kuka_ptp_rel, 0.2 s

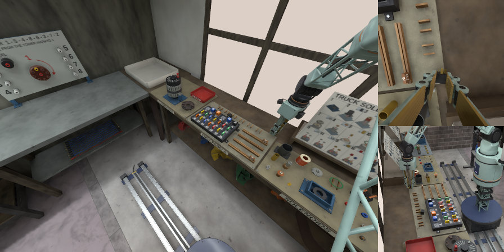R joints -18 48 92 0 39 -56, 839 262 38, 0 0 -100, 96 -27 0, 26. Torso joints 155. Base. Camera 35 266 711, 47 48 -74, 71 -70 0

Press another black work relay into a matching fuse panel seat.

PTP_REL {A1 -0.23, A2 -0.12, A3 0.22, A4 -0.09, A5 -0.02, A6 15.75}
GRIP(1.5)
